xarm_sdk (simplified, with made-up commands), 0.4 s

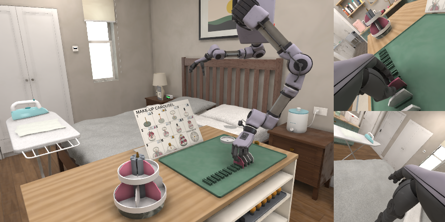R 439 -412 404, 19 1 -98, 98 -7 19, 96, tips 15 -12 123, 26 105 124, 5 106 125, -16 106 122, -40 102 103. L 31 314 56, 0 0 -100, -51 -86 0, 13, tips 15 -33 124, 22 -61 126, 5 -61 126, -11 -40 66, -27 -38 59. Base. Camera -50 1417 603, 37 -89 -26, -93 -38 -4
right.set_servo_cartesian([438.7, -411.9, 403.9, 169.2, -1.6, 86.1])
right.set_gripper_position(850)
right.move_thumb(15.0, -12.1, 123.1)
right.move_index(25.9, 105.4, 124.4)
right.move_middle(5.0, 106.3, 125.3)
right.move_ring(-16.1, 106.2, 121.7)
right.move_little(-39.7, 102.0, 103.2)
left.set_servo_cartesian([31.3, 313.9, 56.0, -180.0, -0.3, -30.5])
left.set_gripper_position(111)
left.move_thumb(14.6, -33.1, 124.5)
left.move_index(21.6, -60.8, 125.9)
left.move_middle(5.0, -60.5, 125.8)
left.move_ring(-11.3, -40.2, 66.0)
left.move_little(-27.1, -37.6, 59.1)
base.move(0.0, 0.0, 0.0)

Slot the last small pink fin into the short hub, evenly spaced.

right.set_servo_cartesian([438.8, -411.9, 403.7, 169.3, -1.6, 86.2])
right.move_thumb(15.0, -12.0, 123.1)
left.set_servo_cartesian([30.3, 313.9, 53.0, -180.1, -0.3, -30.4])
left.move_thumb(14.6, -32.5, 124.5)
left.move_index(22.1, -61.3, 126.0)
left.move_middle(5.0, -60.6, 125.8)
left.move_ring(-11.3, -40.2, 66.1)
left.move_little(-27.3, -37.5, 58.7)
base.move(0.0, 0.1, 0.0)
